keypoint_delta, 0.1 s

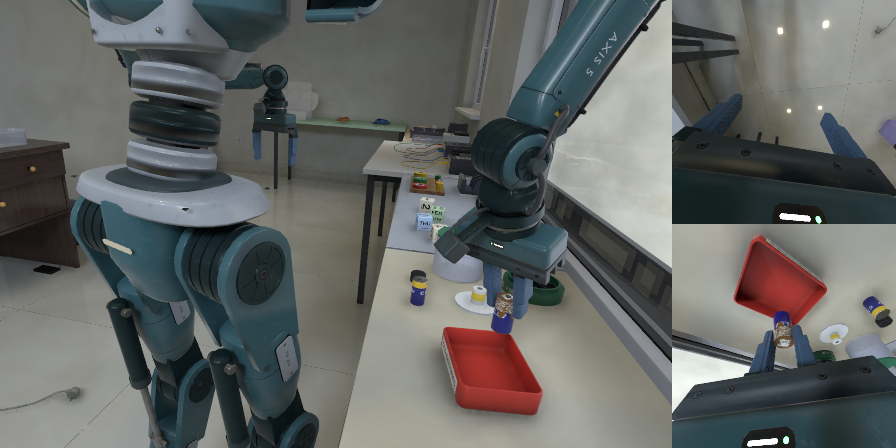R 236 252 456, 26 94 22, -64 0 77, 25. L -158 200 1102, 0 100 0, -85 0 52, 110. Base. Camera 369, 2 33 94, 100 -6 0

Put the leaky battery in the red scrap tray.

R495523495485501515518501479 L500500500
